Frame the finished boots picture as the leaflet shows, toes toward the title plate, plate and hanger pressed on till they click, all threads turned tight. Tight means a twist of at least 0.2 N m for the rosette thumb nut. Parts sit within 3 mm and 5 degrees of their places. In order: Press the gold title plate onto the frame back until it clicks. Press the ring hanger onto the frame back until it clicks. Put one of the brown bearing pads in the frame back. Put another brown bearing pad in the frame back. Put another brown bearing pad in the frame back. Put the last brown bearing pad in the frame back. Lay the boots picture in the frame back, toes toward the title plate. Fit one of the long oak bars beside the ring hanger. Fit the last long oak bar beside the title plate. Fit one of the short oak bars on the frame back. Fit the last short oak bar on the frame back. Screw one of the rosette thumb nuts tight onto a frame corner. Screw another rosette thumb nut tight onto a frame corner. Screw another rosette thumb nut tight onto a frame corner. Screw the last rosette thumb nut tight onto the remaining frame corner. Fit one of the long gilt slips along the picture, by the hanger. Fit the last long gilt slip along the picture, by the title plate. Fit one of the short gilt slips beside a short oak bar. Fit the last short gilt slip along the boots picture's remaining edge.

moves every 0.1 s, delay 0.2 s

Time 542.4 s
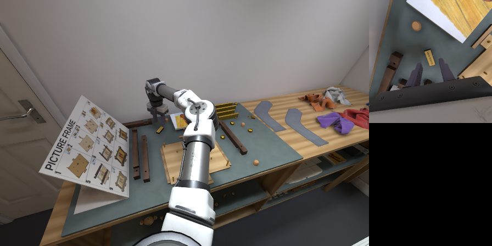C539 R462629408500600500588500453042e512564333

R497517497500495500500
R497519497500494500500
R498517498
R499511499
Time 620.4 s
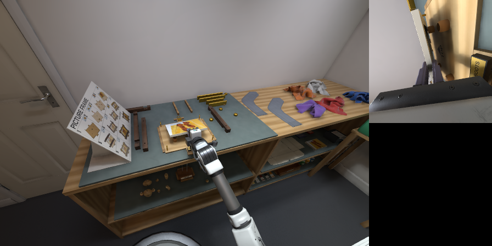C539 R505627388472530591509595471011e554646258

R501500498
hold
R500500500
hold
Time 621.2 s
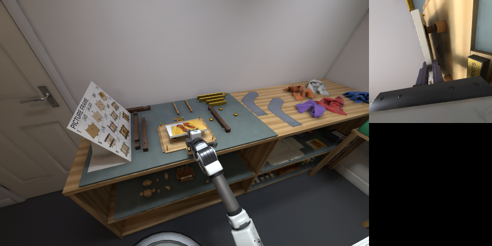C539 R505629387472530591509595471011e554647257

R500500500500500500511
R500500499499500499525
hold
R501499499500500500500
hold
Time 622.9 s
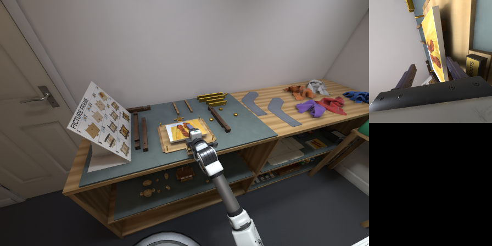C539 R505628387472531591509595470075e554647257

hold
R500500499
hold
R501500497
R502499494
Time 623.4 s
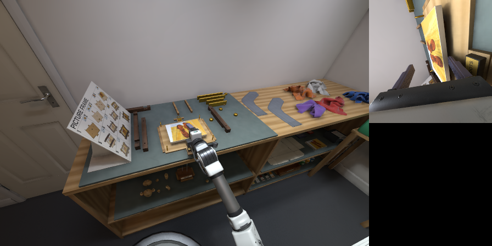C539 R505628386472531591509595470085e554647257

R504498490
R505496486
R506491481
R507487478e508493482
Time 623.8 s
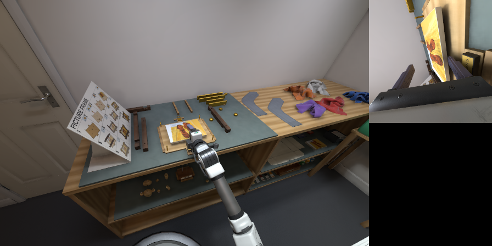C539 R506628384472531591509595470085e554647254

R506487481
R505490486
R502495493
hold
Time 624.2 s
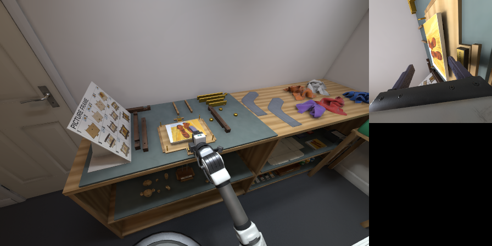C539 R509624376473531591509595471085e556646247

hold
R491501500497497493460
R480503500493494485460
R467505500489490475460e528462548
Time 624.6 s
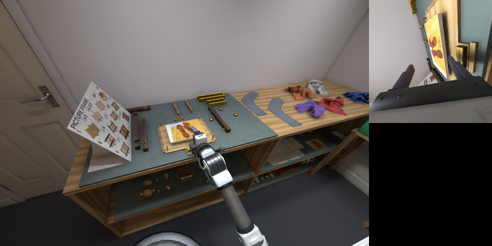C539 R509623374472531591509595470085e557645246

R460507500486487469500e529446567
R456506500484483467465e521435579
R455506500483481468500e507432582
R455505499482478470500e492433579
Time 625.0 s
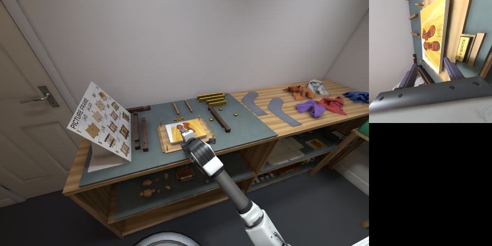C539 R497624374474552581543582461058e567630264

R456505498482476473500e478439573
R456504498481474475500
R457504498480473477500
R460503497479471480500
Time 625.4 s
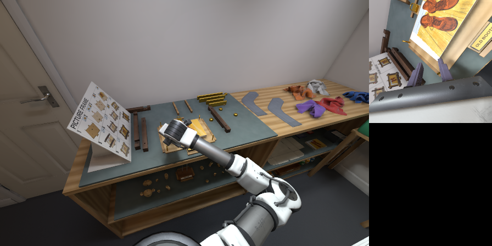C539 R478626374482580558583544465038e565603297

R463503496479470482500
R464502496480471486500
R464501495481474489500
R468501495485480493500
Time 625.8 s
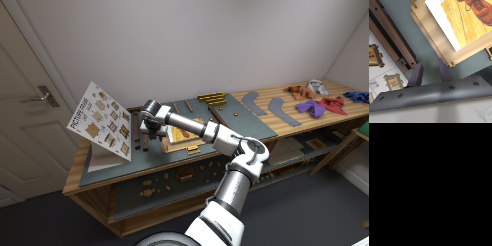C539 R461627373492596526599510496038e546586319

R473500495489486496500
R485500497494492498500
R494500499
R500500500
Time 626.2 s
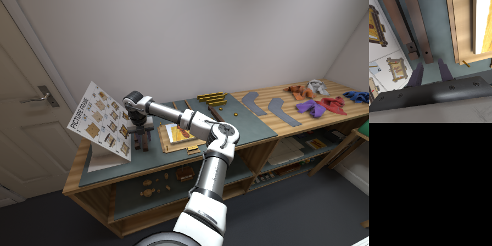C539 R447628370499600502597501526038e528582329

hold
B501500500
B507501500
B519504500
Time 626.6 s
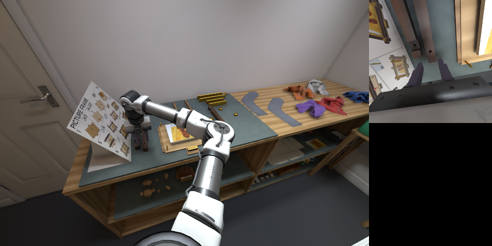C539 R446628370500600500596500528038e526582330

B533507500
B546510500
B555511500
B561512500
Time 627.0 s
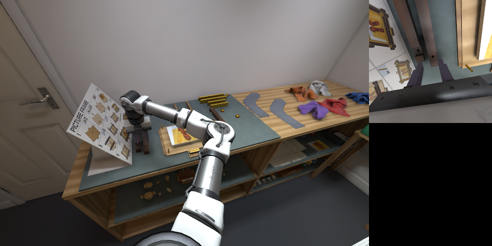C539 R446627370500600500596500528038e526582330

B563513500
B561513501
B556512501
B548510500
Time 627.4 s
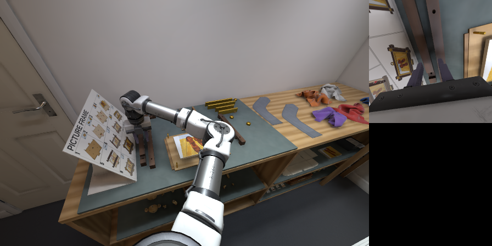C539 R446628370500600500596500528038e526582330

B538508500
B525505500
B511502500
hold
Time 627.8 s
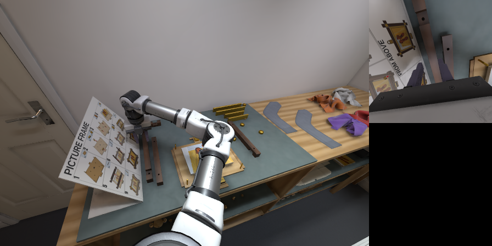C540 R446628370500600500596500528038e527581330

hold
hold
hold
hold
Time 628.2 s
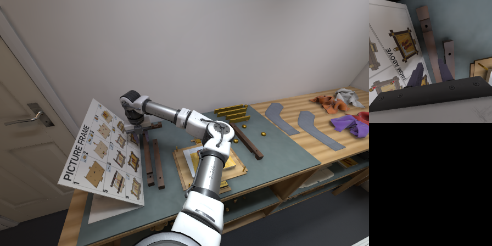C539 R446627370500600500596500528038e526582330

hold
R502506501500500500495
R505512502500499500500
R506519502
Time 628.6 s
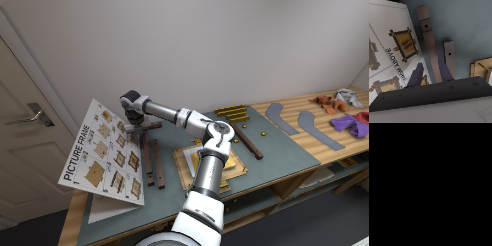C539 R446628370500600500596500528038e526582330

R506522502500499500500
R503519501
R501514500
hold
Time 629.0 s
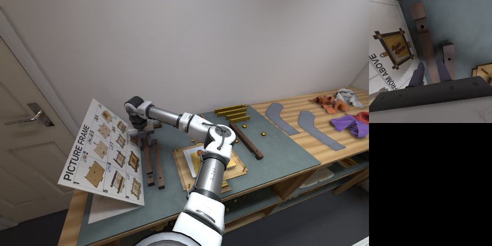C539 R448636371500600500596500529033e528585329

R500502500
hold
hold
R500500500500500500467
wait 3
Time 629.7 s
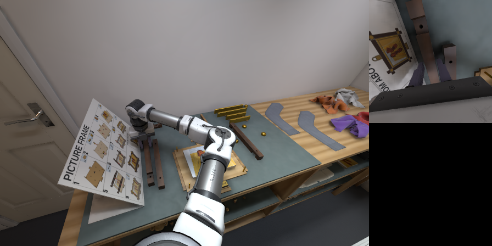C539 R448638371500600500596500530033e528587329

hold
hold
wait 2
R500492500
R501482500
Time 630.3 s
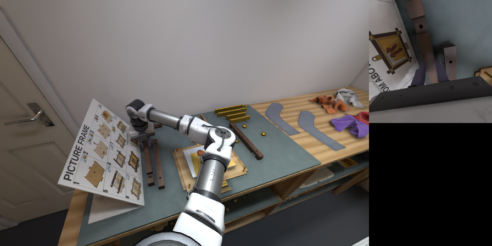C539 R448638371500600500596500530025e528587329

R503470501500499500500
R509464503500496499500
R524469506499485500500
R539479508499473500500
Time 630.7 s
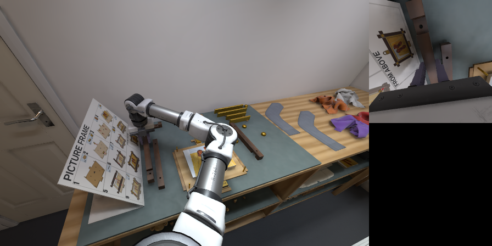C539 R449630371500600501595500531025e529583329

R547489506499467500500e534491482
R548495501499466500500e534487480
R548498496499464500500
R549498494499461500500
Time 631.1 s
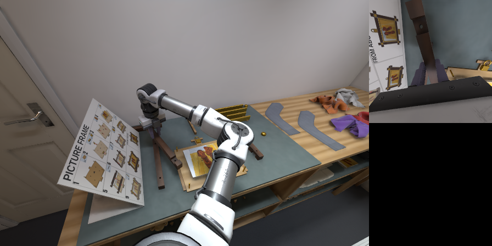C539 R465622374500600500577500564025e538577325

R551497492499460500500
R553497491499460500500
R551498491500459500500
R548499492500460500500e527493471
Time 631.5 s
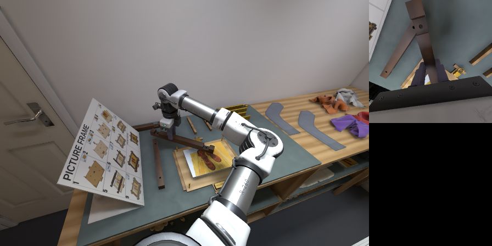C539 R486621371500600500531500595025e552576314

R541500493499466499500e522489474
R535502494499474499500e517492478
R523506496500486500500e512502484
R514507498500495500500
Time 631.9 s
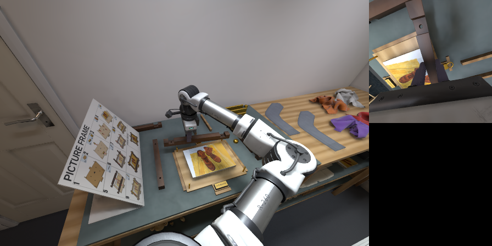C539 R505621368500600500478500598025e564575302

R506505499
hold
hold
hold
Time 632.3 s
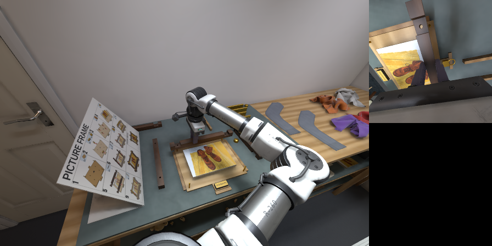C539 R510623367500600500470500595025e568575298

hold
R499500501
R499501503
R498502505
R498502505501500499500
R498501505
R499501505
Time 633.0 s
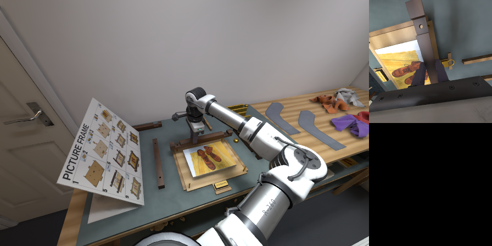C539 R510623368500600500470500596025e567575299

R498502505
R498503505
R499503503
R500504501
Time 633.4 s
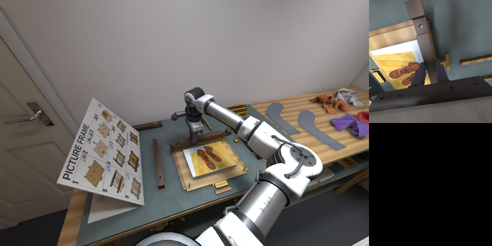C539 R509624370501600501470500596025e566575300

R500505500
R500506500
R500506500
hold
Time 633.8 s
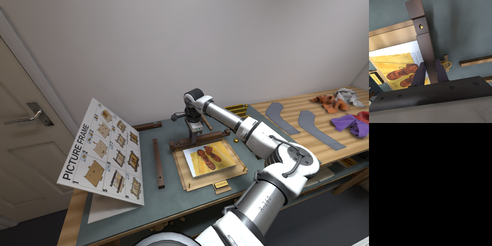C539 R509626371500600501470499596025e565576301

hold
hold
R500500499
R500503499
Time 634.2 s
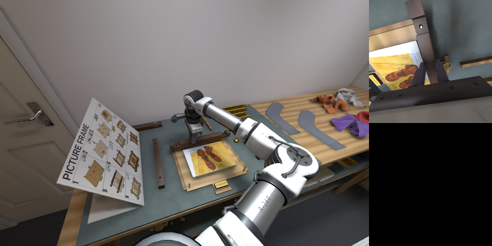C539 R509627371501600501471499596025e565577301

R499504500
R499503500
R499501500
R499501500501499500500
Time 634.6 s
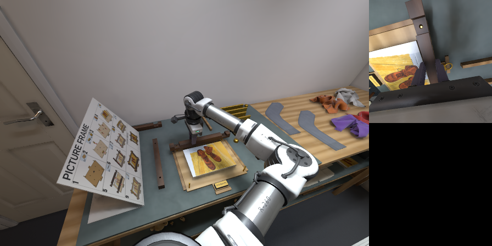C539 R509629371501600501470499596025e565577301

R500501500
hold
R500501500500500500500
R500501500500501499500
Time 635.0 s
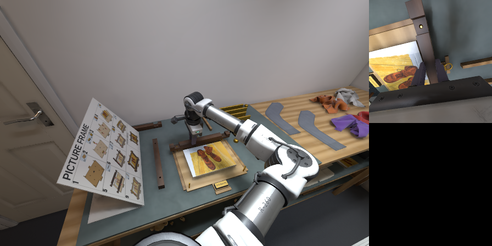C539 R509629371501600502470499595025e566578300

R499502500
R498502500500500499500
hold
R499503500500499500500
R500503500500498500500
R501503500500499499500
R501504500500500499500
R500504500500501500500
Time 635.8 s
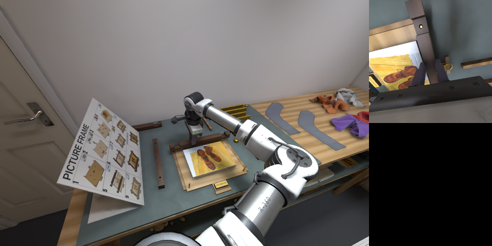C539 R509629371501600501470499595025e566578301

R499505500
hold
R500500501500500500500
R500500501500501500500
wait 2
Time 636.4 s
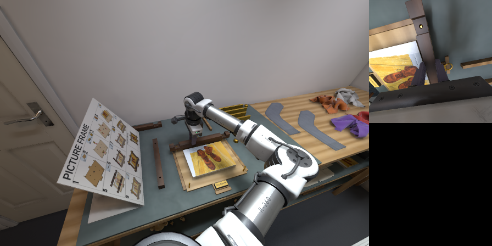C539 R509629371501600501470499595025e566578301

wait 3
R499501500
R499501499500499499500
hold
R499501499499500500500
R499502500499501500500
hold
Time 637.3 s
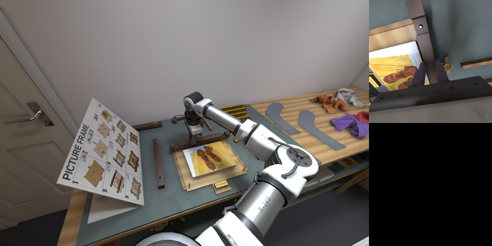C539 R509629371501600502471499596025e566577300

R499502500500501500500
R500502499
R500502499500500500500
R500502499500499500500
hold
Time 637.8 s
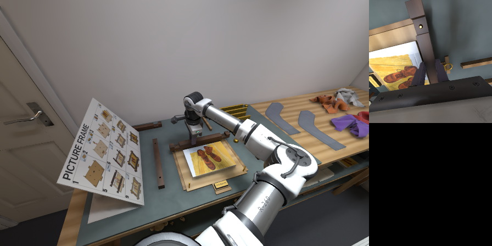C539 R509629371501600501471499596025e565577301

R500502500500500500500
R500502500499501500500
hold
R500503500
hold
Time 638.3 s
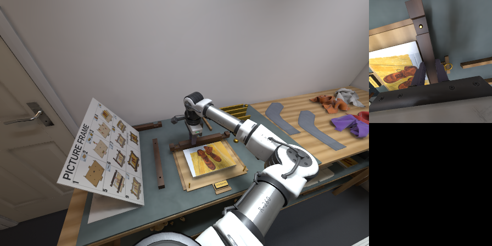C539 R509629371501600502471499596025e565577301

R499504500500500500500
R499505499
R499506499
hold
R500500500
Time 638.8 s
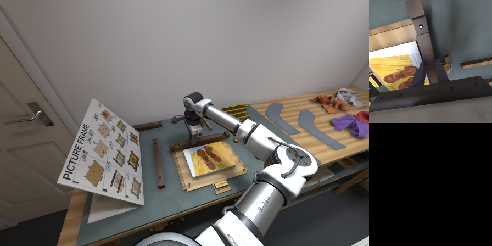C539 R509629371501600501471499596025e565578301

hold
hold
hold
hold
